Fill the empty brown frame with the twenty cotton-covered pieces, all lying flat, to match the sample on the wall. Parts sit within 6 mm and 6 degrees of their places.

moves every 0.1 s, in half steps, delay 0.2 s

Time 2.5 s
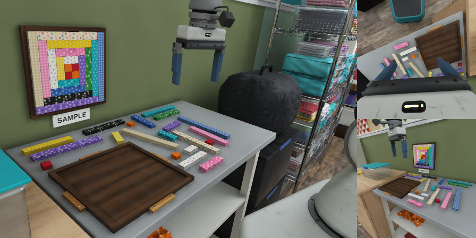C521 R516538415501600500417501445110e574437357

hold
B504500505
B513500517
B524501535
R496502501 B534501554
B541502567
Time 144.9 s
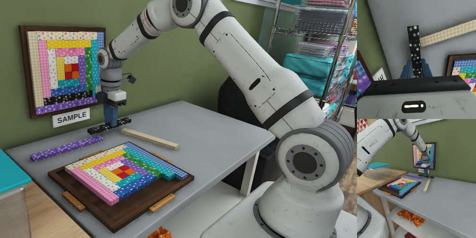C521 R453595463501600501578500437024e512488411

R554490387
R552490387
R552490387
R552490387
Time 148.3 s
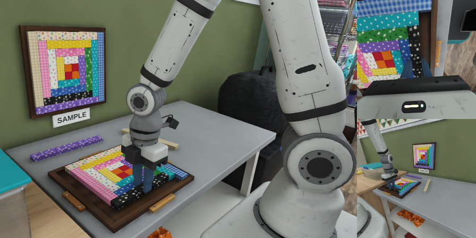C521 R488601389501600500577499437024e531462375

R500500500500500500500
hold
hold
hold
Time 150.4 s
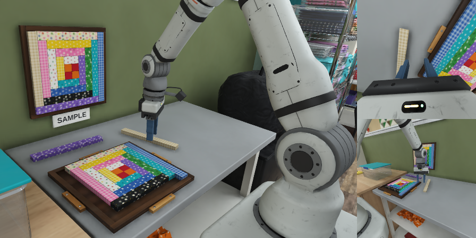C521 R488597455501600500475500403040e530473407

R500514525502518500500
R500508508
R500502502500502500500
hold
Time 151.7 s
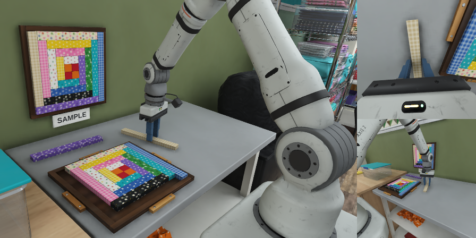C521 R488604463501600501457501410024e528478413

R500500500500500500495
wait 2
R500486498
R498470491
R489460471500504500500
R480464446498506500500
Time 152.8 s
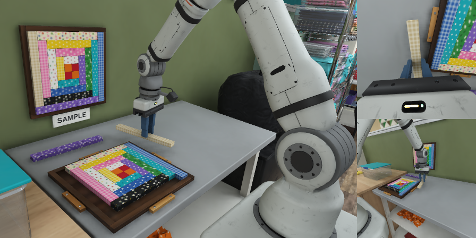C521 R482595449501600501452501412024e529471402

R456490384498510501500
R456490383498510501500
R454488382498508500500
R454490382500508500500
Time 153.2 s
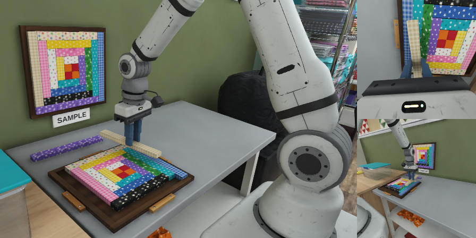C521 R473593425501600501447501415024e527467390

R454492384500508500500
R456498384498510501500
R456506391498510501500
R461514398498508501500
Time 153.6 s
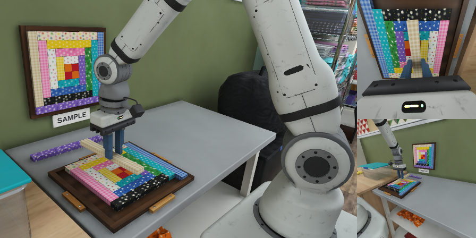C521 R463591399501600501441501419024e524466379

R467520416500506500500
R474522436500506500500
R483520459498506500500
R491514477
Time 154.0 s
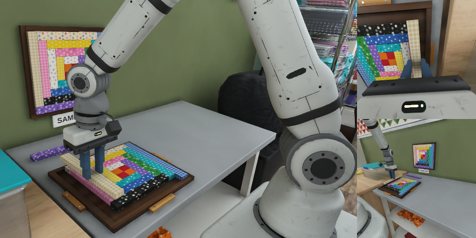C521 R457595383501600501437502422024e519468372

R496508491
hold
hold
hold
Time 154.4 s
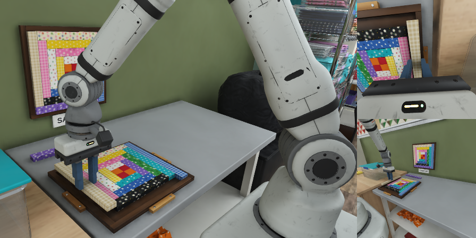C521 R456597381501600500436501423024e517469371

R500510500
R500518500501500502500
R502518500
R501510502
R504504507
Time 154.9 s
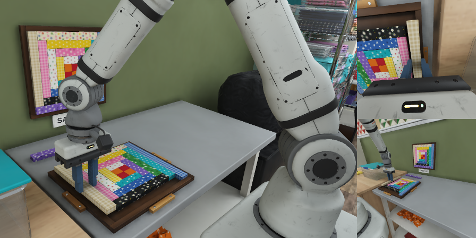C521 R456599381500600501436501423024e516470371

R506500510
R507500506
R503504503
R500508500
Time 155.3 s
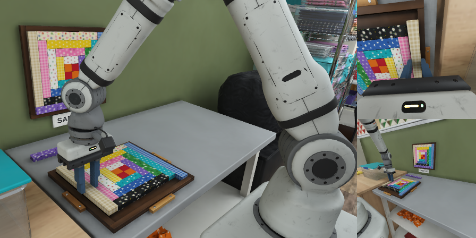C521 R457600383500600501437500423024e516470372

R498510501
R495506505
R492502506
R495500505
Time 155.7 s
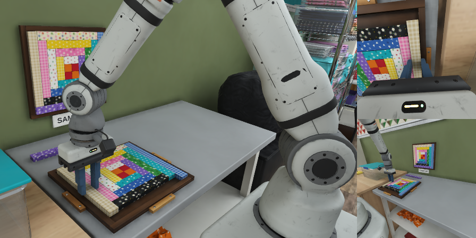C521 R457602383500600501436501423024e514471372

hold
hold
R500500502500500500510
R500500502500500500509
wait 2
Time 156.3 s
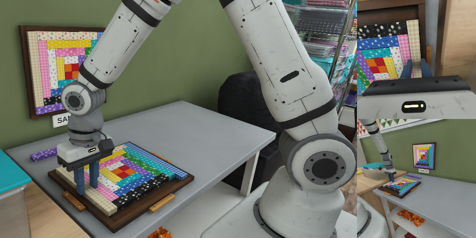C521 R456602384500600501437501423024e514471372

hold
hold
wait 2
R500486500500498500507
R497472505500492500500
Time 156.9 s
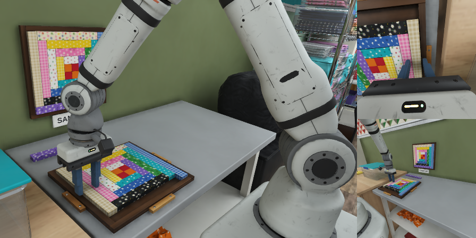C521 R456602384500600501436501423033e514471372

R488466524500478500500
R479470544500462500500
R468478564500448498500
R460484579500440500500
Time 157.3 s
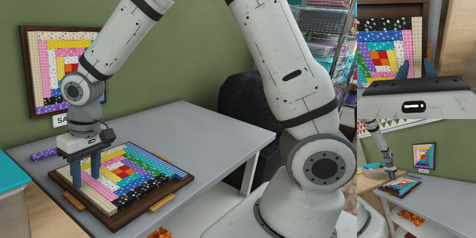C521 R454596388500600501448501415040e516470374

R454492590500436500500
R453498594500436500500
R453500594500436500500
R453500594500436500500
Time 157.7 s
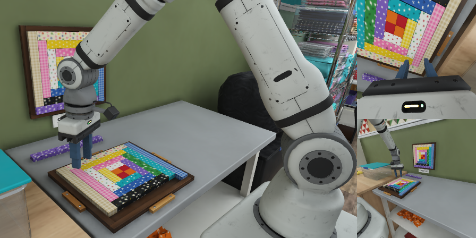C521 R444594408501600500494500400040e511474382

R452502596502436500500
R453506594502436500500
R456514588502436500500
R460520583500438500500
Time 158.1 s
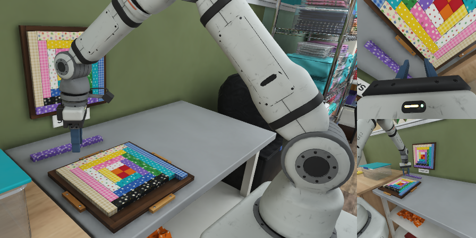C521 R434595426501600500538500407040e505483392

R467526568500444500500
R473526551502452500500
R484520531502466500500
R489514518501480502500
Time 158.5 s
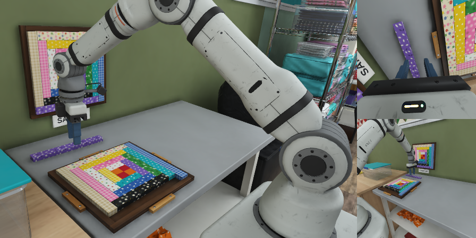C521 R429599438501600500566499425040e499494400

R496508509500492502500
hold
hold
hold
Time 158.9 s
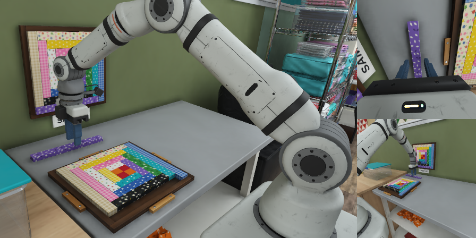C521 R427601441501600500573500432040e498497402

hold
R502508500
R502518500502500500480
R502516500
hold
R500500500
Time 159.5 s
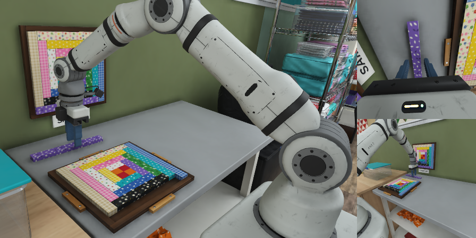C521 R427604441500600501573500432033e497497402

hold
hold
R500500498500500500495
hold
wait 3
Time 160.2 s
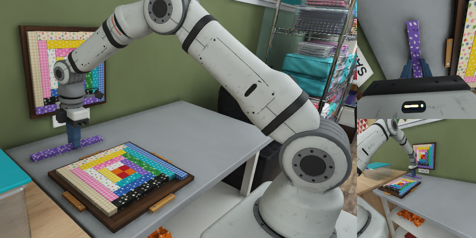C521 R427604441500600501573500432024e497497402

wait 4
R502486499
R507470496
R525460481500498500500
R546462464
R566468446
